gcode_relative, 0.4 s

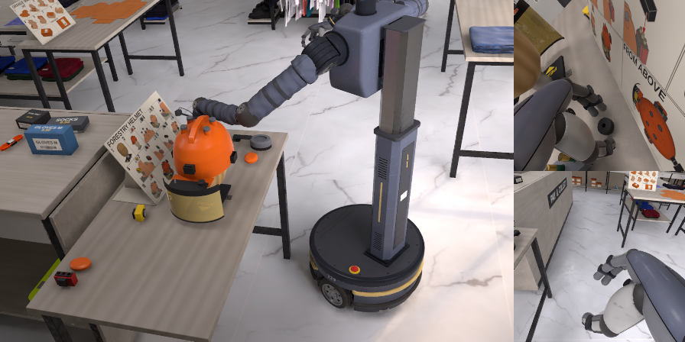R 510 -221 261, 0 55 -83, 96 22 14, 51, tips 15 14 124, 23 80 126, 6 79 125, -10 40 66, -22 39 59. L 499 525 23, -3 4 -100, 52 -85 -5, 40, tips 15 -19 124, 24 -75 126, 6 -75 126, -10 -40 66, -21 -39 59. Base. Camera -987 1456 1163, 62 -53 -58, -69 -72 -9

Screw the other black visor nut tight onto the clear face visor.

T1 G91 G1 X0.0 Y0.0 Z0.0 A0.0 B0.0 C0.0 S51.0
T2 G91 G1 X0.2 Y-0.2 Z-5.7 A-0.3 B-0.2 C0.0 S34.8
T2 M100 (thumb) -0.1 -4.2 0.0
T2 M100 (index) 0.0 5.0 0.0
T2 M100 (middle) 0.1 4.4 0.1
